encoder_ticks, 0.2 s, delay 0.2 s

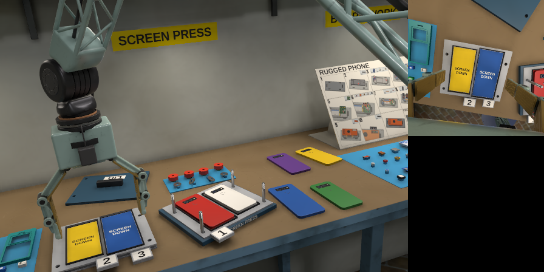R joints 56 41 99 -1 41 31, 464 -663 848, -2 0 -100, -100 -5 2, 176. Torso joints 27. Base. Camera 442 105 1277, -29 -91 -31, -94 33 -9
2691,2512,3176,2035,2510,2404,176,27,0,0,2048

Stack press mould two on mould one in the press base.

2692,2514,3178,2052,2500,2406,176,27,0,0,2048
